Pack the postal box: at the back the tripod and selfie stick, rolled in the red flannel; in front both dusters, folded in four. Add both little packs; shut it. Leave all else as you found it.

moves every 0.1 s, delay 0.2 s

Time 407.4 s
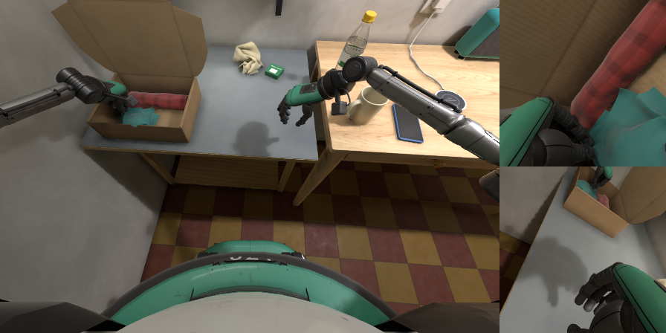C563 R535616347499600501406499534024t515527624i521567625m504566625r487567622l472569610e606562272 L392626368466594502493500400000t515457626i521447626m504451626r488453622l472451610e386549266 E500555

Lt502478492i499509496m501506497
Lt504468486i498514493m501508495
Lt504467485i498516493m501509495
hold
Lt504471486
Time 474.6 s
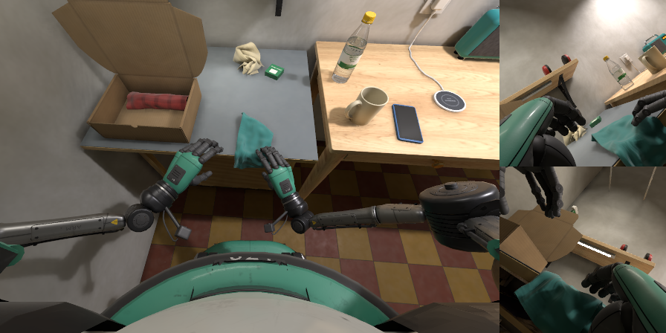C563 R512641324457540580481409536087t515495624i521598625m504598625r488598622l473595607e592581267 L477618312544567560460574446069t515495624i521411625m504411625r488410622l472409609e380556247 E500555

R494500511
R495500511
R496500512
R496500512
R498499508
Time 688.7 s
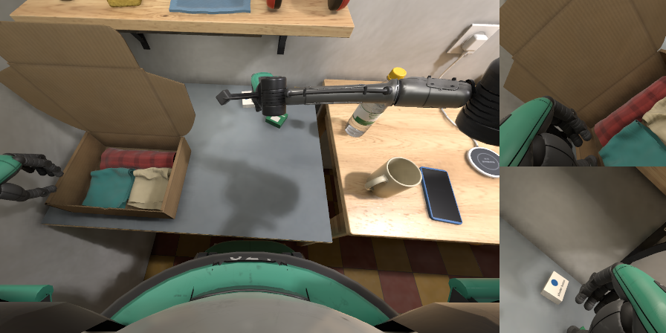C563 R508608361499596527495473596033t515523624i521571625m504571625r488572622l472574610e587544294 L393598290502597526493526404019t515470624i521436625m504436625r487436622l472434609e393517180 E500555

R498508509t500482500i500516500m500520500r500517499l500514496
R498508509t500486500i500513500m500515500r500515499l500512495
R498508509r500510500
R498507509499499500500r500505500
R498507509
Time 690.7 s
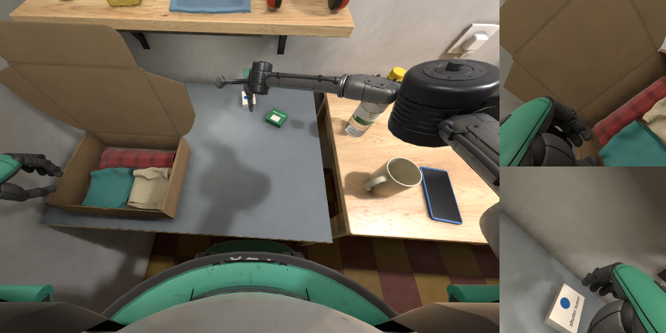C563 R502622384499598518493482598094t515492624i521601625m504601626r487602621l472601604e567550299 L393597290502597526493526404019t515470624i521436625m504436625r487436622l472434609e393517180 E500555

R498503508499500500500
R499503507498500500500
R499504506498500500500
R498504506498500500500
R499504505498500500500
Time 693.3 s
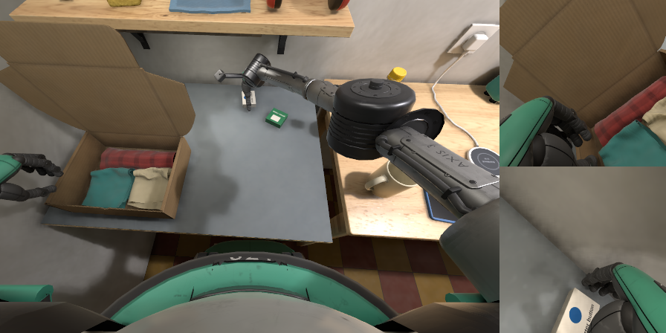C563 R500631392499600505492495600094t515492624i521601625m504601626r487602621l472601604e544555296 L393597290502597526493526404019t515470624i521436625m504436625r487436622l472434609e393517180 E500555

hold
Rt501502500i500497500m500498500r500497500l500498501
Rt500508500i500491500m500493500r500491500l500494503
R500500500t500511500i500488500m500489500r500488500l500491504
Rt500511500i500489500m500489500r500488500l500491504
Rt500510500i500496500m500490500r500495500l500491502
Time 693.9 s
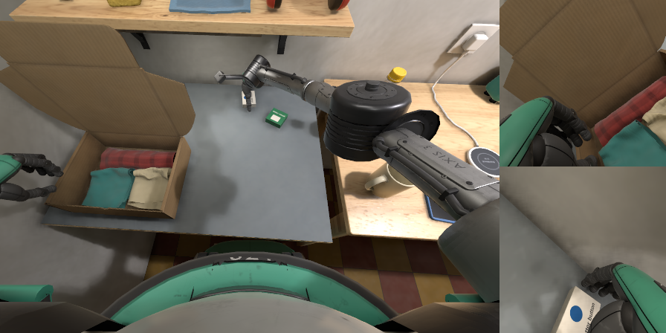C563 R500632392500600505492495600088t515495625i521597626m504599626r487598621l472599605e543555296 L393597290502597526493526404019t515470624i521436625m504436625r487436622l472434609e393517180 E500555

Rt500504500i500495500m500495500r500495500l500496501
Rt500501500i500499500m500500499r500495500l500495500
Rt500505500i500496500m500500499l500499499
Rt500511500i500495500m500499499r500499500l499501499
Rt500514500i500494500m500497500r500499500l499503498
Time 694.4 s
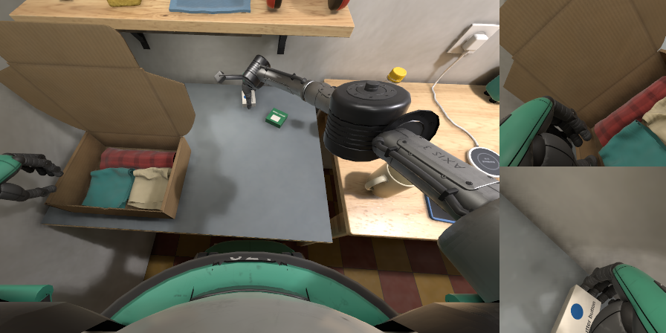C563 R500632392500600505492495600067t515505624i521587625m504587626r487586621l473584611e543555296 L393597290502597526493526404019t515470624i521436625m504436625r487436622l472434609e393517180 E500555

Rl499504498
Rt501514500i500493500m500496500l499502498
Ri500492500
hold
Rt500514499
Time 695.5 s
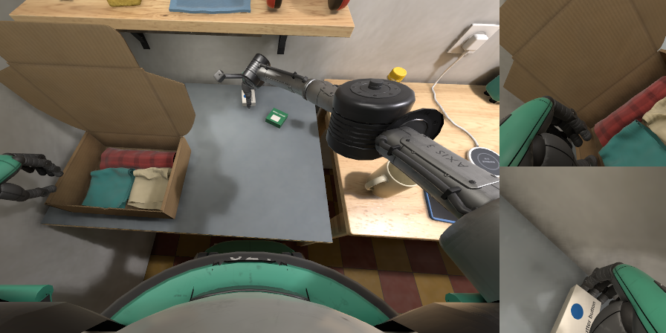C563 R500631392500600505492495600065t515506624i521586625m504586625r487586622l472583609e545555296 L393597290502597526493526404019t515470624i521436625m504436625r487436622l472434609e393517180 E500555

R500494498
R501494498501500500500
R501493496502500500500
R502493493502500500500
R502494491502500500500
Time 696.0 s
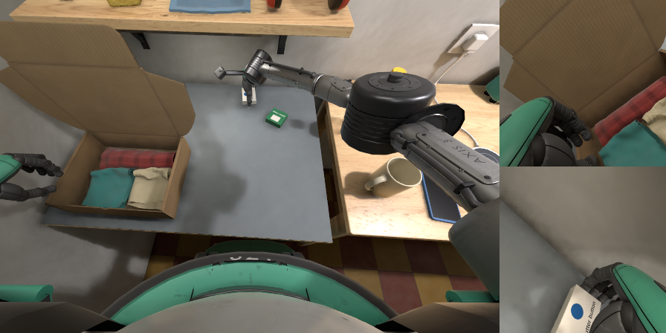C563 R501627391499600505491495599065t515506624i521586625m504586625r487586622l472583609e551553298 L393597290502597526493526404019t515470624i521436625m504436625r487436622l472434609e393517180 E500555

R503494490502500501500
R502494488502500501500e520493501
R503494487502500500500
R503494487502500500500
R502496492
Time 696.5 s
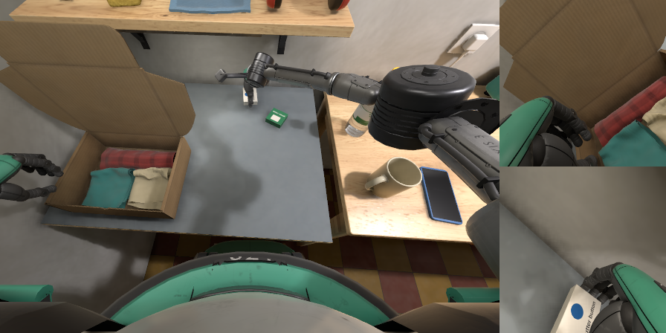C563 R502624386499600510492490599065t515506624i521586625m504586625r487586622l472584609e562551299 L393597290502597526493526404019t515470624i521436625m504436625r487436622l472434609e393517180 E500555

hold
R500500500500500500500
hold
hold
B499500500
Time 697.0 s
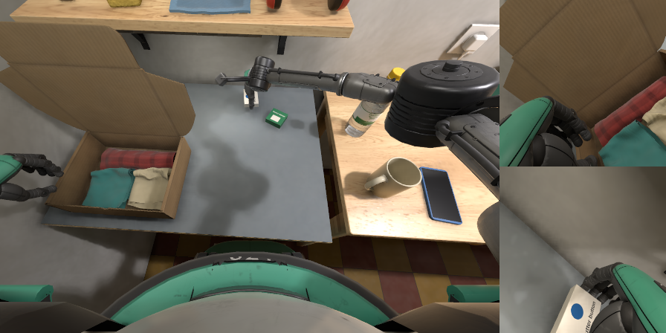C563 R503623383499599512492488599065t515506624i521586625m504586625r487586622l472584609e566550299 L393598290502597526493526404019t515470624i521436625m504436625r487436622l472434609e393517180 E500555

B490500500
B476500500
B462500500
B456500500
B460500500
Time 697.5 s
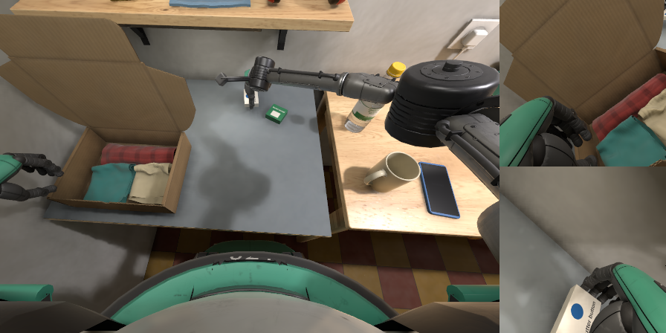C564 R503624382499599511492489599065t515506624i521586625m504586625r487586622l472584609e566550299 L393598289502597525493525403019t515470624i521436625m504436625r487436622l472434609e393517181 E500555

B473500500
hold
hold
hold
hold
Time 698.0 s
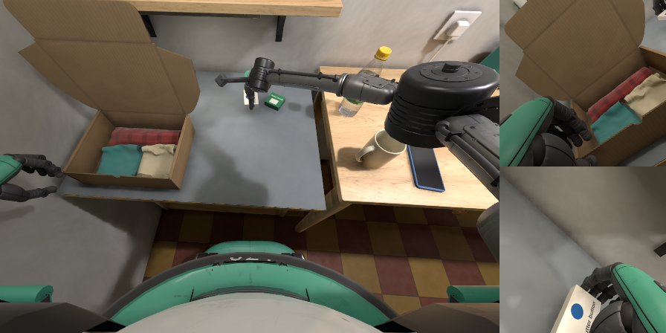C563 R503622383499599512492488599065t515506624i521586625m504586625r487586622l472584609e566550299 L393598290502596526493526404019t515470624i521436625m504436625r487436622l472434609e393517181 E500555

hold
hold
hold
hold
hold
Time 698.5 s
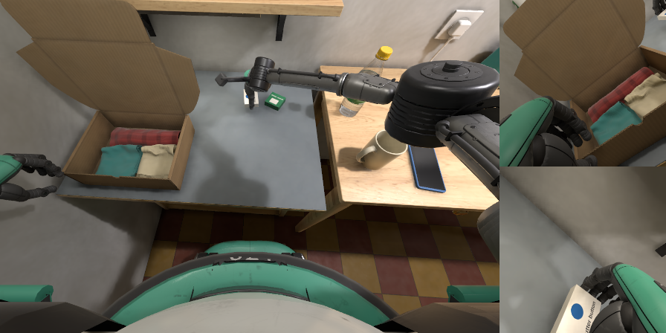C563 R503623383499599512492488599065t515506624i521586625m504586625r487586622l472584609e566550299 L393598290502597526493526404019t515470624i521436625m504436625r487436622l472434609e393517181 E500555

hold
R500496487500499500500
R501494476500497500500
R502493472500496500500
R502493472500496500500
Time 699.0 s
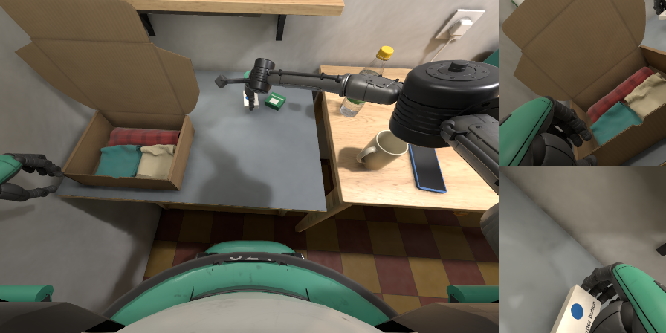C563 R503622379499599512491488599065t515506624i521586625m504586625r487586622l472584609e568550298 L393598290502597526493526404019t515470624i521436625m504436625r487436622l472434609e393517181 E500555

R501493473500497500500e519494497
R500493474500497500500
R500493474500496500500
R501493475499496500500
R501493476499497499500
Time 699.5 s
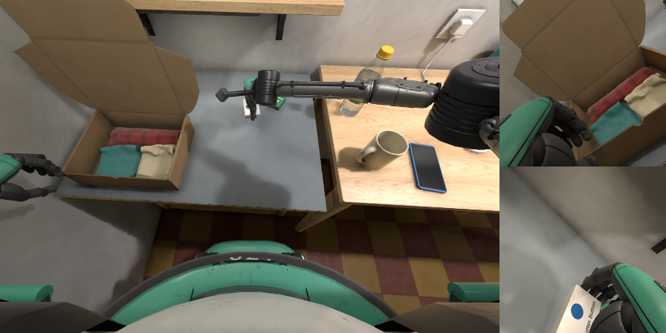C563 R503618365498599513484487598065t515506624i521586625m504586625r487586622l472584609e580547296 L393597290502597526493526404019t515470624i521436625m504436625r487436622l472434609e393517180 E500555

R500493477500496499500
R498492477500494500500e512493496
R497492478499492500500e511491497
R495492478499491500500e509492497
R493492478499490500500
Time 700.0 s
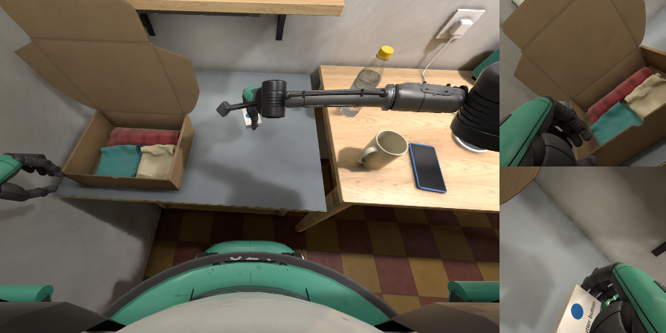C563 R503615352497599513475487596065t515506624i521586625m504586625r487586622l472584609e587546294 L393598290502597526493526404019t515470624i521436625m504436625r487436622l472434609e393517180 E500555

R490490480499490500500
R488491480499491500500t499514500i499493500r501498500
R486492480499491500500
R484492480500491500500
R483492481500490500500
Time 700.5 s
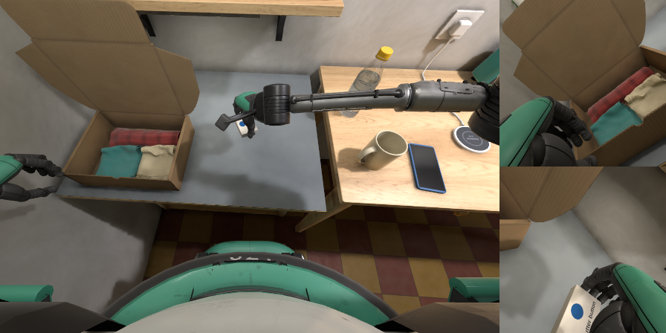C563 R498610341495599511459488591065t515506624i521586625m504586625r488586622l472584609e591543293 L393598290502597526493526404019t515470624i521436625m504436625r487436622l472434609e393517181 E500555

R483493483499490500500
R483494484499491499500e493493505
R483495485500491500500e492494505
R482496485499490500500
R482496486499489500500
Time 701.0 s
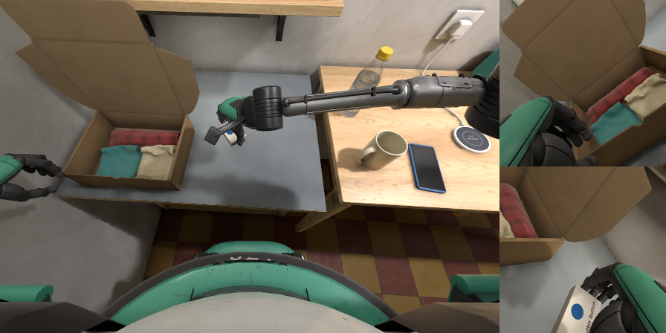C563 R489607331494599509444489582065t514506625i521586625m504586625r488586622l472584609e588541294 L393598290502597526493526404019t515470624i521436625m504436625r487436622l472434609e393517181 E500555

R480496487499488500500
R478497488500488499500
R477497488500489499500
R476497489499489500500
R474497489499488500500e480493507
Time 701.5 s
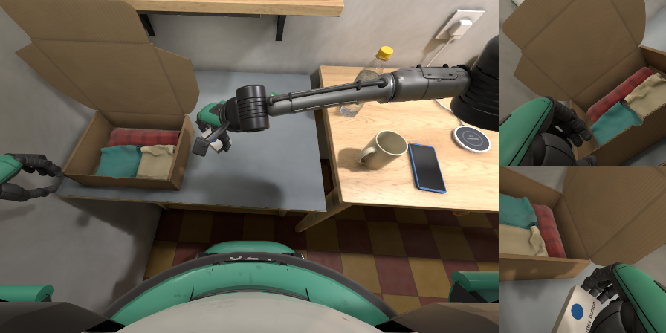C563 R478605324494600507428491568065t514506625i521586625m504586625r488586622l472584609e583539297 L393598290502597526493526404019t515470624i521436625m504436625r487436622l472434609e393517181 E500555

R474497490500488500500
R474498490500488500500
R474498491499489500500
R474498492499489500500
R475499492500489500500
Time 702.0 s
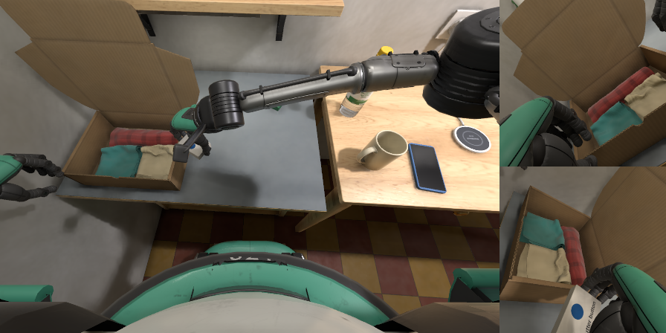C563 R464604318493600504414492551065t514506625i521586625m504586625r488586622l472584609e572536300 L393598290502597526493526404019t515470624i521436625m504436625r487436622l472434609e393517181 E500555

R475500492500490500500
R475501493500491500500e475496502
R474501494500492500500
R473502494500492500500t501514500i500493500r500498500
R473504494500492500500
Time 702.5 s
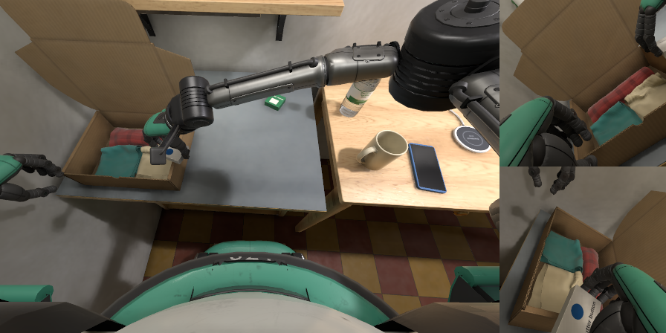C563 R450604314494600502406493534065t514506625i521586625m504586625r488586622l472584609e559535302 L393598290502597526493526404019t515470624i521436625m504436625r487436622l472434609e393517181 E500555

R473504495500493500500e475511496
R476505495500493500500e478518495
R478506495500492500500e481522494
R482507497500492500500e484523493
R485506498500493500500e486521493
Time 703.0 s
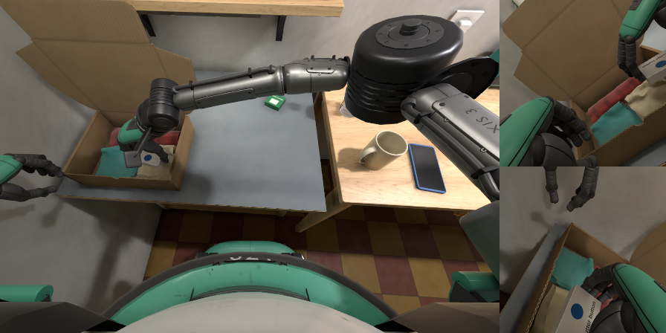C563 R436607311495600501402495520065t515506625i521586625m504586625r488586622l472584609e546539301 L393598290502597526493526404019t515470624i521436625m504436625r487436622l472434609e393517181 E500555

R489507499501495500500e489517493
R491508499501497500500e490514493
R492509499500498500500e491512493
R493511498e491512494
R494512500500499500500e492513494
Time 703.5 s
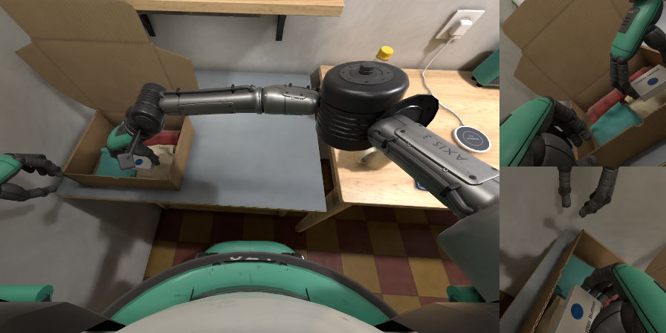C563 R429611310495600501401495510065t515506625i521586625m504586625r488586622l472584609e538549297 L393598290502597526493526404019t515470624i521436625m504436625r487436622l472434609e393517181 E500555

R495511500501498500500e493512493
R496511500e494512493
R498511499500499500500e495511494
R499511499500499500500e497511494
R500510500e498510495
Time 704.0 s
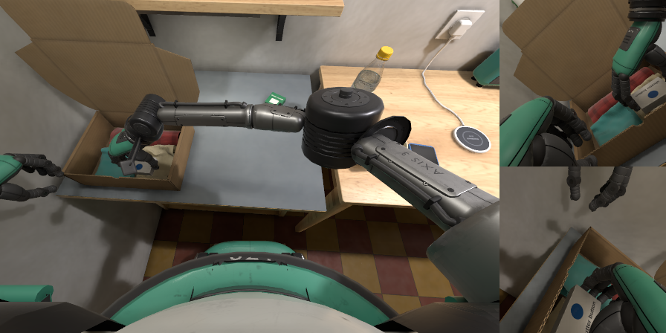C563 R426617310495600501400495508065t515506625i521586625m504586625r488586622l472584609e534556293 L393598290502597526493526404019t515470624i521436625m504436625r487436622l472434609e393517181 E500555

R500510500
R500510500
R501509500
R501508500
R500505500
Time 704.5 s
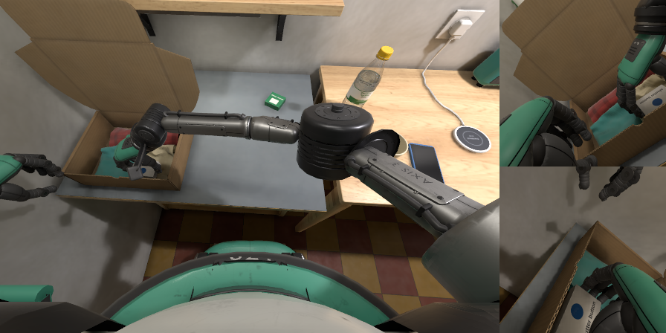C563 R426623310496600501400496507065t515506625i521586625m504586625r488586622l472584609e533560291 L393598290502597526493526404019t515470624i521436625m504436625r487436622l472434609e393517181 E500555

hold
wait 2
R500500500
R500501501
R500503500
R500503500
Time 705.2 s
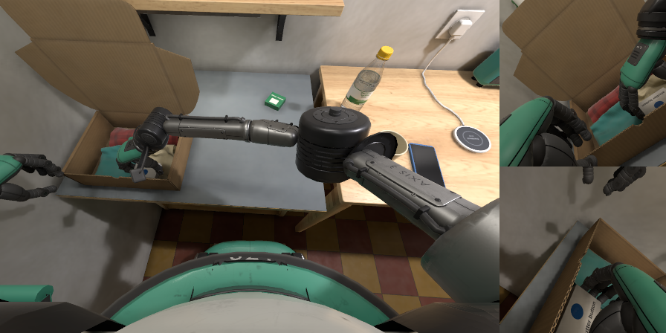C563 R426625310495600501400495507065t515506625i521586625m504586625r488586622l472584609e532561290 L393598290502597526493526404019t515470624i521436625m504436625r487436622l472434609e393517181 E500555

R500503500
R500503500
R500503500
R501503500
R501503500
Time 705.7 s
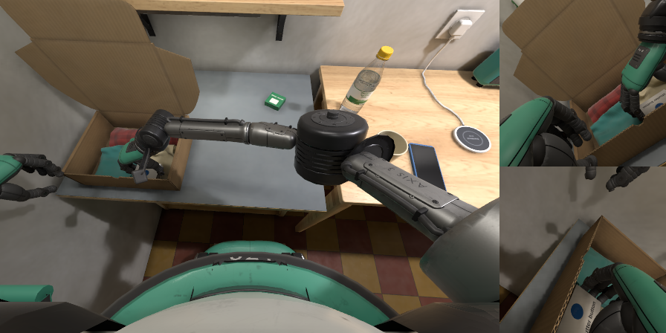C563 R426627310495600501400495507065t515506625i521586625m504586625r488586622l472584609e532562289 L393598290502597526493526404019t515470624i521436625m504436625r487436622l472434609e393517181 E500555

R500503500
R500503500e498506496
R500503500e498508495
R500503500e498506496
R500503500t499514499i501492500m501496499r499498500e498503498
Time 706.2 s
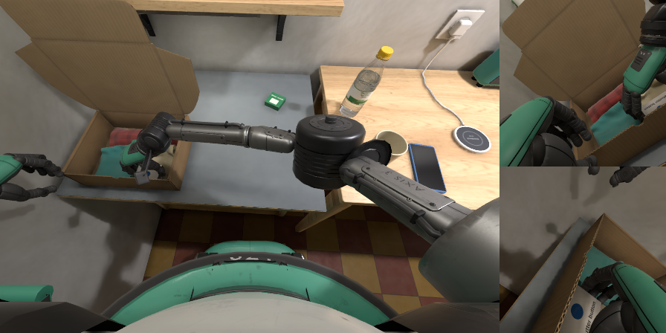C563 R426629310496600500400495507065t515506625i521586625m504586625r488586622l472584609e531564288 L393598290502597526493526404019t515470624i521436625m504436625r487436622l472434609e393517181 E500555

R500503501500500500500e498502499
R500503501t501514499i500493500m500497500r500498500
R500503500
R501502500
R500499500
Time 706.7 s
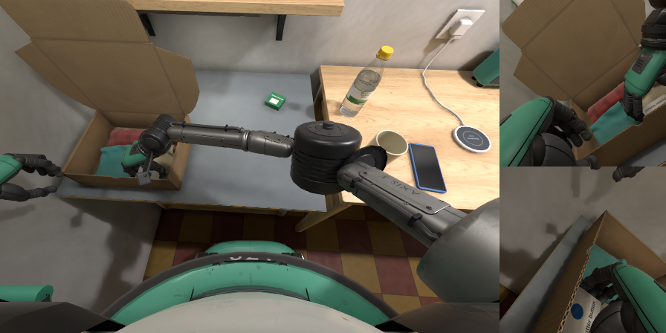C563 R426630310496600500400496507065t515506624i522586626m504587625r487586622l472584609e531566287 L393598290502597526493526404019t515470624i521436625m504436625r487436622l472434609e393517181 E500555

R500499500
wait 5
Ri500492500m500496500l500499500
Rt500510500i500495500m500498500r500500501l500501500
Rt500501500i500502500m500503500r500505500l500506499
Rt500494500i500508500m500508500r500508500l500512498
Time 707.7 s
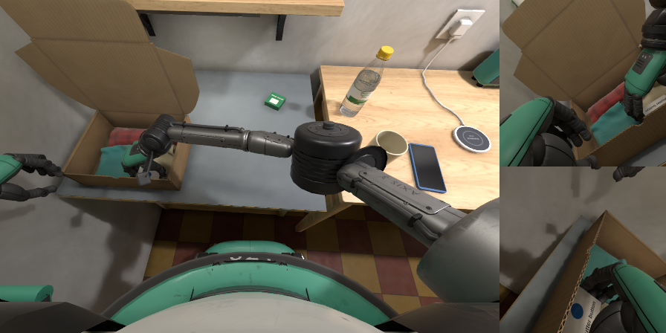C563 R426630310496600500400496507065t515506624i521586626m504587625r487586622l472583609e531566287 L393598290502597526493526404019t515470624i521436625m504436625r487436622l472434609e393517181 E500555

Rt500492500i500508500m500508500r500508499
Rt500491500i500507500m500506500r500505500l500506498
Rt500495500i500503500l500502499
hold
Ri500499500
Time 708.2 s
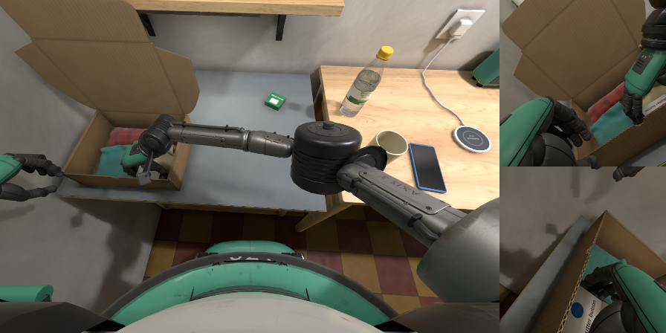C563 R426630310496600500400496507080t515499625i521595626m504595625r487595621l472595607e531566287 L393598290502597526493526404019t515470624i521436625m504436625r487436622l472434609e393517181 E500555

hold
R500499500500500499500t499500500
hold
R500498500
R501495500t500501500
R501492500
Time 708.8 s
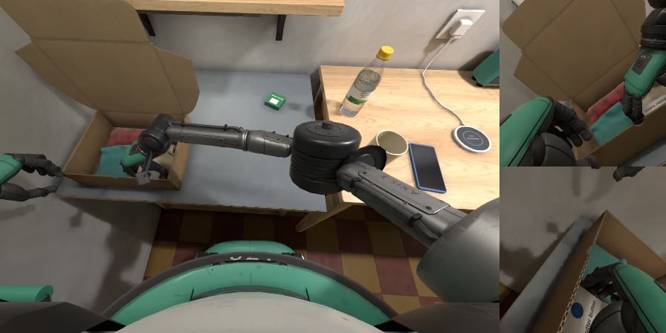C563 R426630310497600500400496507083t515497625i521595626m504596625r487596622l473594608e530565287 L393598290502597526493526404019t515470624i521436625m504436625r487436622l472434609e393517181 E500555

R500489500
R500486500
R500484500
R501483501500501500500
R502480501
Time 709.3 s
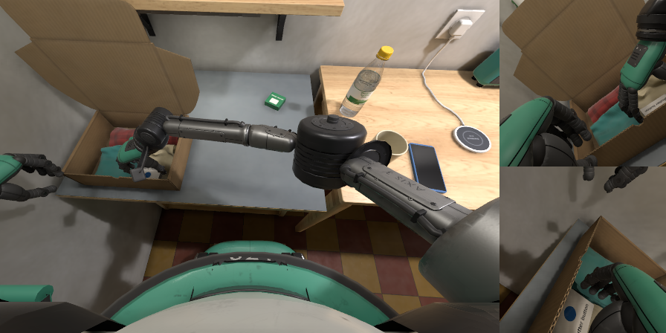C563 R426625310496600500400496507082t515499625i521595626m504596625r487596622l473594608e532564288 L393598290502597526493526404019t515470624i521436625m504436625r487436622l472434609e393517181 E500555

R504478501500502501500
R505476501
R505475501
R504483501499501500500
R502493501
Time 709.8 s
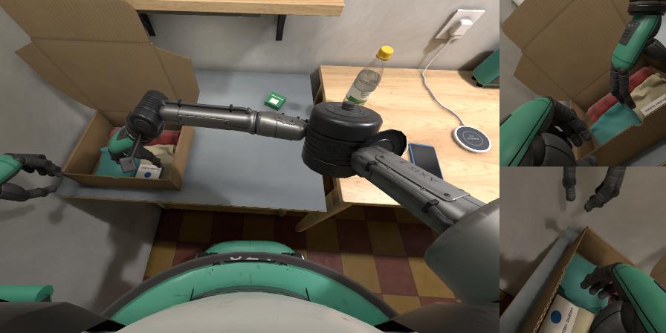C563 R428613311495600501401495509082t515499625i521595626m504596625r487596622l473594608e536560292 L393598290502597526493526404019t515470624i521436625m504436625r487436622l472434609e393517181 E500555

hold
R500500500
hold
R508496501500503500500e510496505
R519492503501508500500
R525491505501510501500
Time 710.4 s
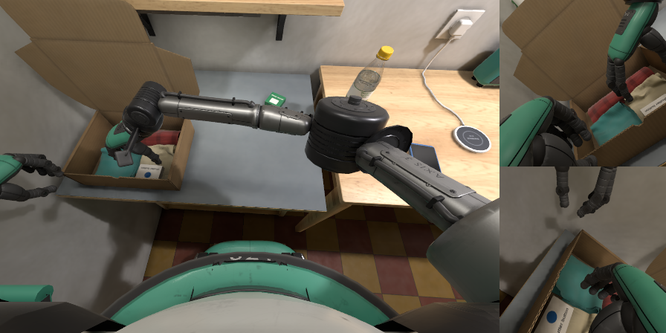C563 R428610311495600500401495510082t515499625i521595626m504596625r487596622l473594608e537559293 L393598290502597526493526404019t515470624i521436625m504436625r487436622l472434609e393517181 E500555

R525491505500510501500
R525491506499510500500
R525492507500510500500
R526494507500510500500
R526495507500510500500
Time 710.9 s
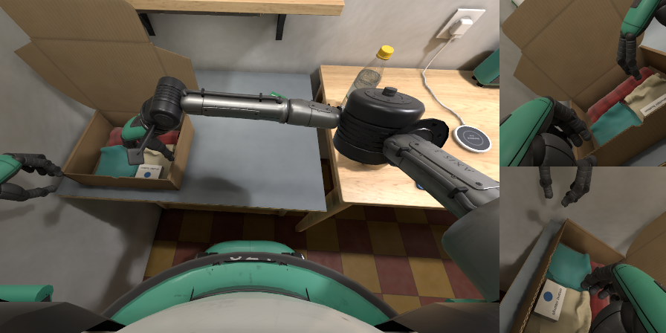C563 R440606314494600502404494527082t515499625i521595626m504596625r487596622l473594608e550558296 L393597290502597526493526404019t515470624i521436625m504436625r487436622l472434609e393517180 E500555

R526496508500510500500
R526497508500510500500e523499499
R526499509500512500500e522499498
R527500510500513500500
R528501510500514500500
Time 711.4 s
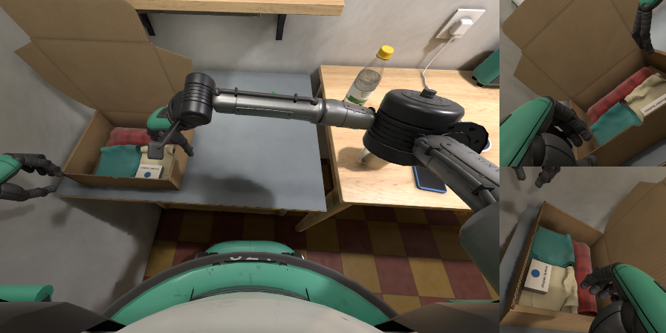C563 R454603318494600503411493545082t515499625i521595626m504596625r487596622l473594608e564558296 L393597290502597526493526404019t515470624i521436625m504436625r487436622l472434609e393517180 E500555

R528502511501515500500
R529502512501515500500
R529502513500514500500
R529502514500514500500
R529503514501514500500e517500494
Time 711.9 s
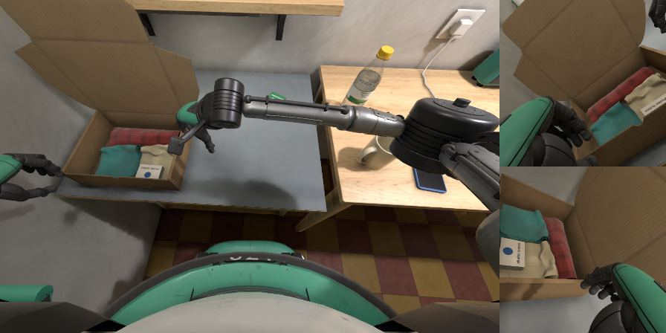C563 R469604324494600506426491566082t515499625i521595626m504596625r487596622l473594608e575561293 L393598290502597526493526404019t515470624i521436625m504436625r487436622l472434609e393517181 E500555

R529503515501515500500e516499494
R528503515500515500500
R527503516500514500500
R526503516501514500500
R524503516501515500500
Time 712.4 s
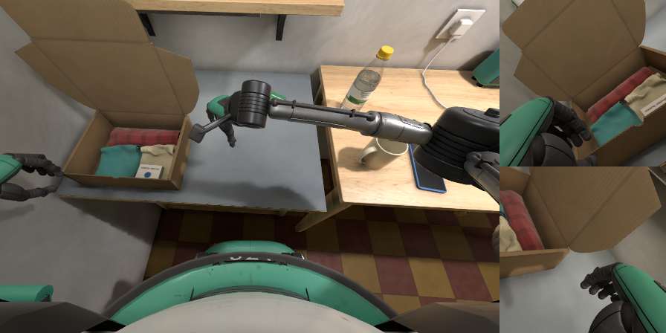C563 R485605332495600508447490584082t515499625i521595626m504596625r487596622l473594608e585561289 L393597290502597526493526404019t515470624i521436625m504436625r487436622l472434609e393517181 E500555

R523504516500515500500
R521504517500514500500
R520504519501513499500
R520504520501513499500e501498500
R520504521501513500500e500498501
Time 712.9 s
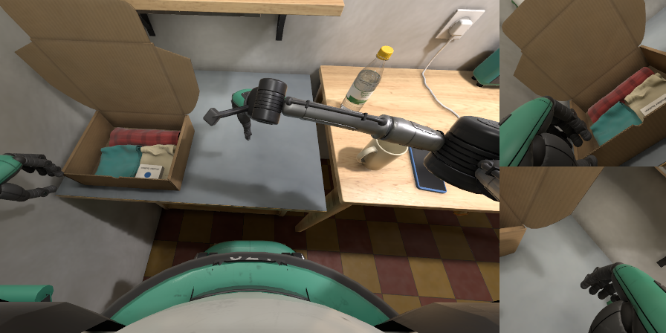C563 R498607341496599510471490595082t515499625i521595626m504596625r487596622l473594608e589563286 L393598290502597526493526404019t515470624i521436625m504436625r487436622l472434609e393517181 E500555

R520504522500514500500
R519505522500514500500
R518505523501513500500
R518506523501513499500
R516506523501513499500
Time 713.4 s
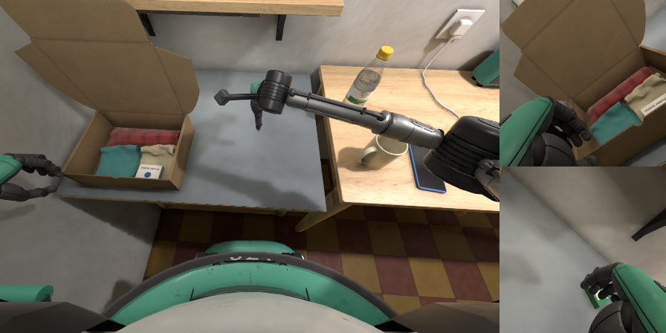C563 R508610352499599511496489599082t515499625i521595626m504596625r487596622l473594608e588563286 L393598290502597526493526404019t515470624i521436625m504436625r487436622l472434609e393517181 E500555

R515506523501513500500
R514507522500513500500
R514507522500513500500e488498506
R512506521501514500500
R510506520501513500500
